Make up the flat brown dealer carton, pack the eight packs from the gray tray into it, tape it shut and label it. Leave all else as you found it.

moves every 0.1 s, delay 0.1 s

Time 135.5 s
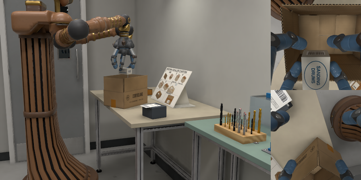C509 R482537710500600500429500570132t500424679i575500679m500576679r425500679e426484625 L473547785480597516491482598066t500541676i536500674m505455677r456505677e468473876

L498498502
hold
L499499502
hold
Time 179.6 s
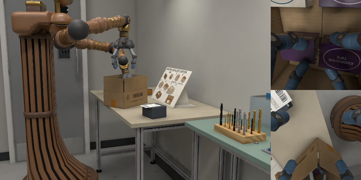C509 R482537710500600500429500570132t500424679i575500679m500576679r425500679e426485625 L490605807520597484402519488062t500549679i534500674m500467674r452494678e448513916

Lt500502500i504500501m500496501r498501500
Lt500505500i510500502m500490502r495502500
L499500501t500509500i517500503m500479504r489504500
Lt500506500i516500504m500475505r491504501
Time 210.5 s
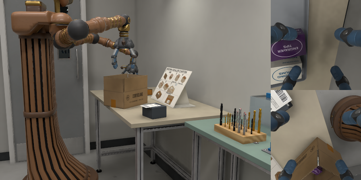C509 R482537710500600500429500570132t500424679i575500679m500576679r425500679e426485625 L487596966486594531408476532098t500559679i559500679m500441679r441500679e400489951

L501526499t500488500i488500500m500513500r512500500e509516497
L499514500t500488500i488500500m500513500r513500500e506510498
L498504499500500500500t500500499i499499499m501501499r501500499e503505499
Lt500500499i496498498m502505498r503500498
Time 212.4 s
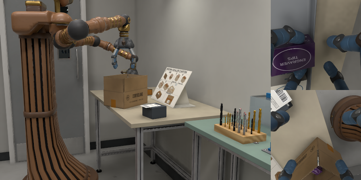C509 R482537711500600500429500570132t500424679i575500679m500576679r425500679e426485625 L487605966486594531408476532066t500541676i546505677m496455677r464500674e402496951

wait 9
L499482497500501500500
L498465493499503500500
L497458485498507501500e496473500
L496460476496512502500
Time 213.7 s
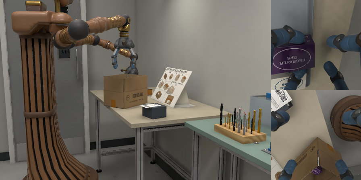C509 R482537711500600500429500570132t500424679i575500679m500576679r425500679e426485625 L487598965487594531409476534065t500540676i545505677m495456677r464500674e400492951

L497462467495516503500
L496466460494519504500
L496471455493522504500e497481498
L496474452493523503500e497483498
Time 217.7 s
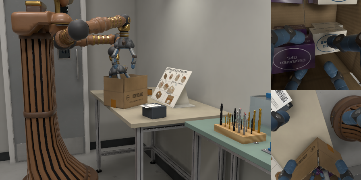C509 R482537710500600500429500570132t500424679i575500679m500576679r425500679e426485625 L473587785520597484598482512065t500541676i545505677m495456677r464500674e462494897

L498511502t500515503i511496502m504487502r481500504
Li511496502m504488502r484500503
L499499501t500506501i508497501m503491501
Li503498500m502497500
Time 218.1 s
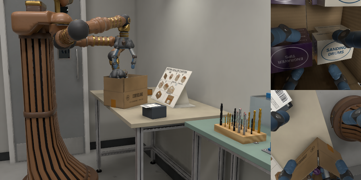C509 R482537710500600500429500570132t500424679i575500679m500576679r425500679e426485625 L472594785520597484598482512090t500555679i554502679m498446679r446500678e462498897

Lr499500500
hold
L499500502
hold
hold
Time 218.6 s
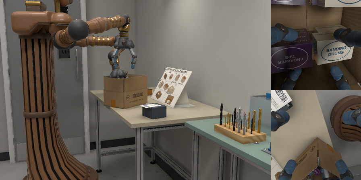C509 R482537710500600500429500570132t500424679i575500679m500576679r425500679e426485625 L473594785520597484598482512095t500557679i557500679m500443679r443500679e462498897

hold
L499481501t500502500i502500500m500499500r498500500
L499461501
L498451501
L499448501e495467504
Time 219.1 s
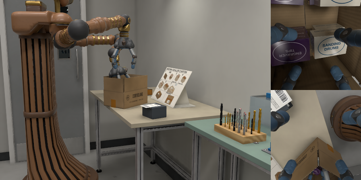C509 R482537710500600500429500570132t500424679i575500679m500576679r425500679e426485625 L473586785520597484597481512097t500558679i558500679m500442679r442500679e461493898

L500446502e493465504
L500447504500498501500e491467508
L501451511499495501500e487473514
L503457518498492502500e483480521
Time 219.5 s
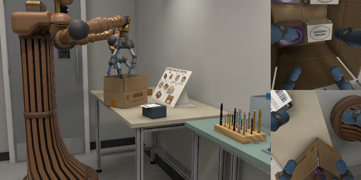C509 R482537710500600500429500570132t500424679i575500679m500576679r425500679e426485625 L473563786521597484597482514098t500559679i559500679m500442679r441500679e458478900

L506466528496488503500e478490528
L509475537495485504500e473497535
L511486546495482505500e468502541
L512494552495480505500e464507543
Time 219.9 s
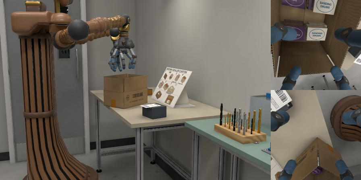C509 R482537710500600500429500570132t500424679i575500679m500576679r425500679e426485625 L475547797520596482594486531098t500559679i559500679m500442679r441500679e448471913

L512498554495479505500e462511542
L512500554495478505500e462512537
L512501554495478505500e462513533
L513501554495479505500e462512530
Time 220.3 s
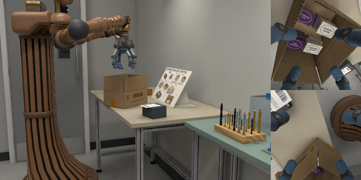C509 R482537710500600500429500570132t500424679i575500679m500576679r425500679e426485625 L481546820518596480580497560098t500559679i559500679m500442679r441500679e431475932

L513502554495479505500e463510526
L512503554495479506500e466509521
L512505554495479506500e468509518
L512507553496479506500e472509515
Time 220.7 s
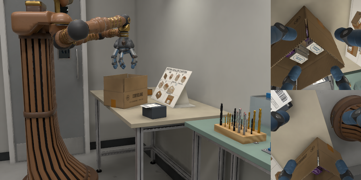C509 R482537710500600500429500570132t500424679i575500679m500576679r425500679e426485625 L488547844517596477556509582098t500559679i559500679m500442679r441500679e414480944

L512510552496479506500e475512513
L512513551496479506500e478513511
L513515551496478506500e481512509
L512516551496478506500e484512507
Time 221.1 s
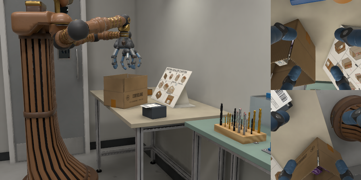C509 R482537710500600500429500570132t500424679i575500679m500576679r425500679e426485625 L493552867515596475526520594098t500559679i559500679m500442679r441500679e401485950

L512517551496479506500e488512505
L512516551496479506500e492509503
L512516550496479506500e495510502
L512516550497479506500e498509501
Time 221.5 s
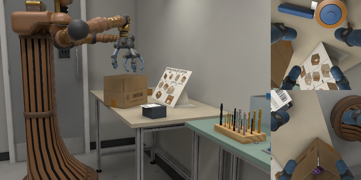C509 R482537711500600500429500570132t500424679i575500679m500576679r425500679e426485625 L499559890514595473491529595098t500559679i559500679m500442679r441500679e395490953

L512517551497479506500e501508500
L512516551496479507500e504508499
L511517550496479507500
L511518548497479507500
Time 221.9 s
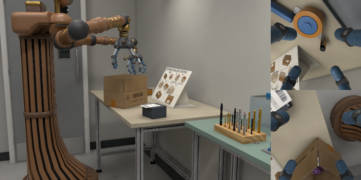C509 R482537711500600500429500570132t500424679i575500679m500576679r425500679e426485625 L505567913513595470458532585098t500559679i559500679m500442679r441500679e394495953

L511521546497479507500e513510496
L511524544497480507500e518511494
L510527540498480507500e519516493
L509530535498481506500e519517492
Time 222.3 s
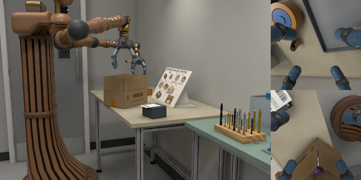C509 R482537711500600500429500570132t500424679i575500679m500576679r425500679e426485625 L510577934511594468430531565098t500559679i559500679m500442679r441500679e398500952

L507532529498483506500e519518491
L505527522499485505500e517515492
L502516511500491503500e511509495
L500504503
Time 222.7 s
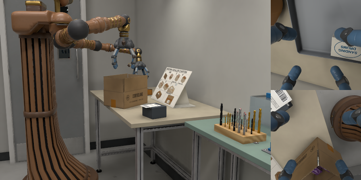C509 R482537711500600500429500570132t500424679i575500679m500576679r425500679e426485625 L514590947510594466413525543098t500559679i559500679m500442679r441500679e405508949

L499499499
hold
hold
hold
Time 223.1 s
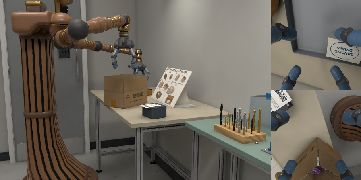C509 R482537711500600500429500570132t500424679i575500679m500576679r425500679e426485625 L514591948510594467412524541098t500559679i559500679m500442679r441500679e406508948

L500499498
hold
L500498498
hold
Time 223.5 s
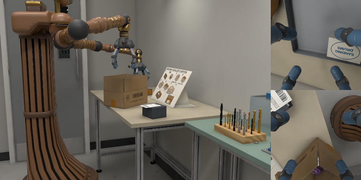C509 R482537711500600500429500570132t500424679i575500679m500576679r425500679e426485625 L514591948510594467412524541098t500559679i559500679m500442679r441500679e406508948

hold
hold
L504499503500502500500
L509499505500503500500
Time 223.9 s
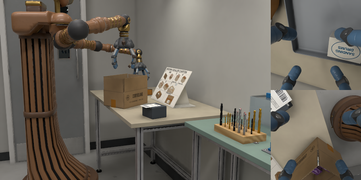C509 R482537711500600500429500570132t500424679i575500679m500576679r425500679e426485625 L515591948510594467412524541098t500559679i559500679m500442679r441500679e406508948

L507499502
hold
hold
L498499500
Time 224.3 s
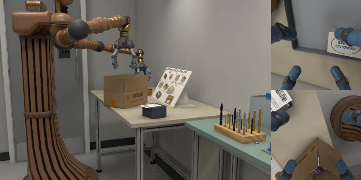C509 R482537711500600500429500570132t500424679i575500679m500576679r425500679e426485625 L518591949509594467413524543098t500559679i559500679m500442679r441500679e410509946

L499502500
L499514499
L499527499t500497500i498500500m500502500r503500500
L499531499t500492500i492500500m500508500r509500500e508516494
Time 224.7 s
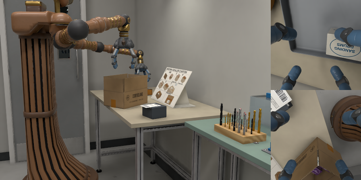C509 R482537711500600500429500570132t500424679i575500679m500576679r425500679e426485625 L517596949509594467413524543098t500559679i559500679m500442679r441500679e411510946

L499526500t500488500i488500500m500512500r512500500e507511494
L499513500t500488500i488500500m500512500r512500500e505509495
Lt500499500i497500500m500502500r501501500e503504497
Lt500498499i498500499m500502499r506503498
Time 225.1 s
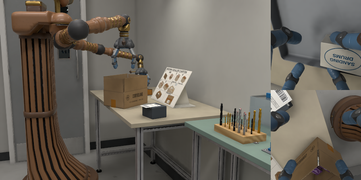C509 R482537711500600500429500570132t500424679i575500679m500576679r425500679e426485625 L517605949510594467413524543075t500548680i547500679m500454679r450497680e412516944

Lt500494497i493500497m500507497r512504495
Lt500490497i489500496m500512496r516504495
Lt500490497
L499499499t500488497i492500498m500508498r515506496
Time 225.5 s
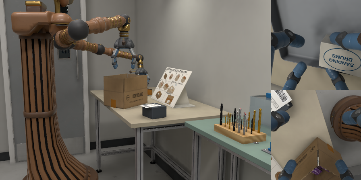C509 R482537711500600500429500570132t500424679i575500679m500576679r425500679e426485625 L517605949510594467413524543067t500548678i539500675m500462675r453496678e412516944

Lr514508496
Lr513510497
hold
Lr514511496
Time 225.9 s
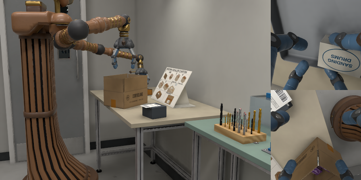C509 R482537711500600500429500570132t500424679i575500679m500576679r425500679e426485625 L517605949510594467413524543059t500546678i533500674m500467674r454494678e412516944

L498498499
hold
Li501500500r514512495
hold
hold
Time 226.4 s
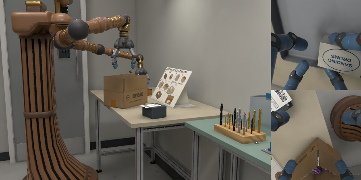C509 R482537711500600500429500570132t500424679i575500679m500576679r425500679e426485625 L517605949510594467413524543060t500546679i534500674m500467674r454494678e412516944

L499482497
L498464493r513513495
L496456487501498500500e491475508
L494458478501496500500e489474508
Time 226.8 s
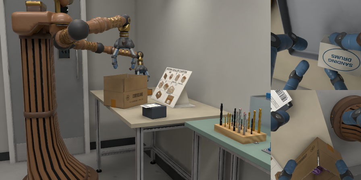C509 R482537711500600500429500570132t500424679i575500679m500576679r425500679e426485625 L517595947510594467413524543060t500547679i534500674m500467674r454495678e410512946

L493460469501495500500e488475508
L493463463500495501500e489476505
L491469457500495501500e490479505
L492470454500494501500e492479503
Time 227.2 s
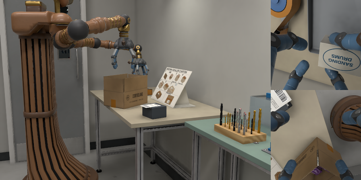C509 R482537711500600500429500570132t500424679i575500679m500576679r425500679e426485625 L514579933512595470410523536060t500547679i534500674m500467674r454495678e403500950

L489477451500494502500e496484501
L490477449500494501500e497481500
L489480448500494501500e501480498
L490478448500494501500e503478497
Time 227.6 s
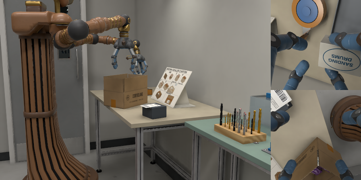C509 R482537711500600500429500570132t500424679i575500679m500576679r425500679e426485625 L510569912513595473406521527060t500547679i534500674m500467674r454495678e399490951

L490479448500494501500e506482496
L490479448500494500500e509480494
L490480448500494500500e512479492
L489480448500494501500e515479490
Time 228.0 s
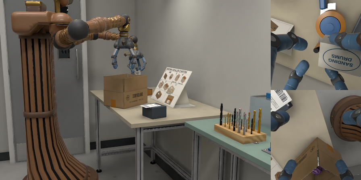C509 R482537711500600500429500570132t500424679i575500679m500576679r425500679e426485625 L506560889516596476404520518060t500547679i534500674m500467674r454495678e400480950

L489480449500494501500e518479488
L489480449500494501500e518478487
L490479448500494500500e520477485
L490480449500494500500e522479483
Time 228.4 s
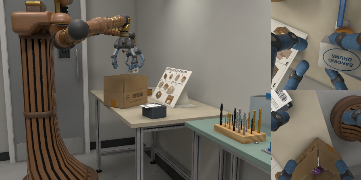C509 R482537710500600500429500570132t500424679i575500679m500576679r425500679e426485625 L501552867517596478402519509060t500547679i534500674m500467674r454495678e406469945

L489482449500494501500e525490484
L489483448500494501500e529500484
L489486448500494500500e530495480
L489490448500494500500e533498478
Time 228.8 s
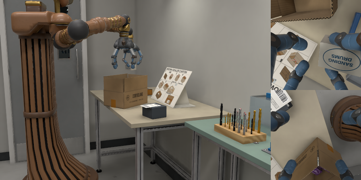C509 R482537710500600500429500570132t500424679i575500679m500576679r425500679e426485625 L497544844518596481402519499060t500547679i534500674m500467674r454495678e416463938

L488494448500494500500e536507477
L489499448500495500500e537503473
L490507453500496500500e534499471
L491515459499497500500e530501473
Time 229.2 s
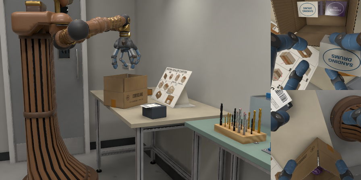C509 R482537710500600500429500570132t500424679i575500679m500576679r425500679e426485625 L493543820520597484402518490060t500547679i534500674m500467674r454495678e431462927

L492527469e526510478
L494536479e523517483
L496545489e519525489
L498550496e516531493
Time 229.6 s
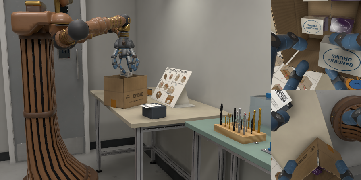C509 R482537710500600500429500570132t500424679i575500679m500576679r425500679e426485625 L490556807520597484402518488060t500547679i534500674m500467674r454495678e443464916

L498552500e513533496
L498551501e511533497
L498547502e509533497
L498542502500499500500t500492497r510504497e508530496
